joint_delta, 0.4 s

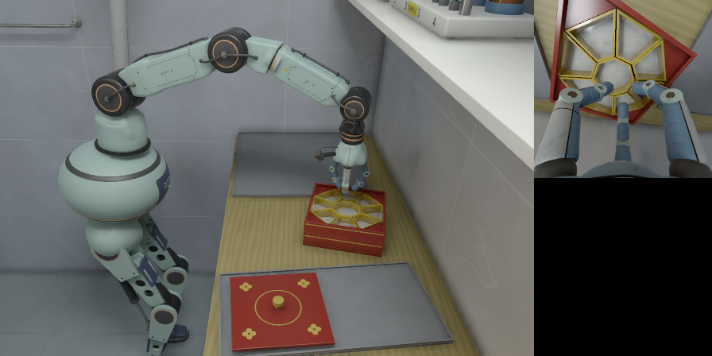R joints 16 56 53 5 65 -91, 638 -175 135, 1 4 -100, 30 95 4, 32, tips 0 -24 147, 20 12 147, -20 12 147. Torso joints 304. Base. Camera 392 -1236 773, 2 87 -50, 100 -1 1

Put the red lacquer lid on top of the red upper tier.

R589467584505452538510t500496500i505503500m496503500 B500500500
